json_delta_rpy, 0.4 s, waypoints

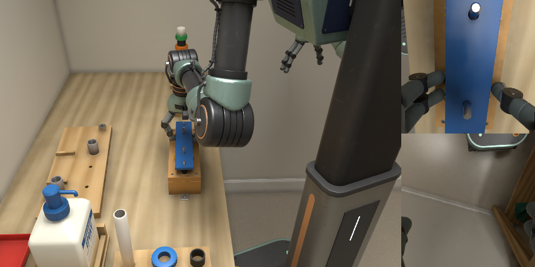R 395 -212 188, 0 0 -100, 0 100 0, 126, tips 0 -75 146, 12 74 147, -12 74 147. L 261 286 98, -3 2 -100, 32 95 1, 53, tips 0 35 145, 12 -34 147, -12 -35 147. Base. Camera -568 579 751, 74 -31 -59, -38 -93 1

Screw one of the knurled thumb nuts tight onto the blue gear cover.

{"right": {"position": {"x": 0.0, "y": 0.2, "z": 0.0}, "index": {"index_x": 0.0, "index_y": -0.1, "index_z": 0.0}, "middle": {"middle_x": 0.0, "middle_y": -0.1, "middle_z": 0.0}}, "left": {"position": {"x": 6.3, "y": 6.4, "z": 35.9}, "rotation": {"roll": 0.0, "pitch": 0.0, "yaw": 0.7}, "grip": 0.43, "thumb": {"thumb_x": 0.0, "thumb_y": 1.0, "thumb_z": 0.0}, "index": {"index_x": 0.0, "index_y": -0.2, "index_z": 0.1}, "middle": {"middle_x": 0.0, "middle_y": -0.2, "middle_z": 0.1}}, "base": {"forward": -0.1, "left": 0.0, "turn_left": 0.0}}
